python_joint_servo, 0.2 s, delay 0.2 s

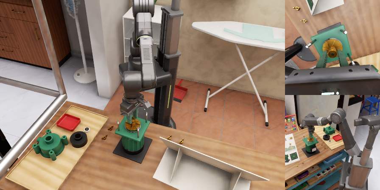R joints -71 41 70 0 69 -48, 302 514 222, 0 0 -100, 87 49 0, 32. Torso joints 483. Base. Camera 552 1203 1037, -29 -68 -67, -92 38 2
arm.servo_j([-1.243, 0.714, 1.219, 0.005, 1.208, -0.843])
arm.gripper.move(0.032)
torso.move(0.483)
base.move(0.000, 0.000, 0.000)

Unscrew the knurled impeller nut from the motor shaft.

arm.servo_j([-1.243, 0.714, 1.218, 0.004, 1.208, 0.029])
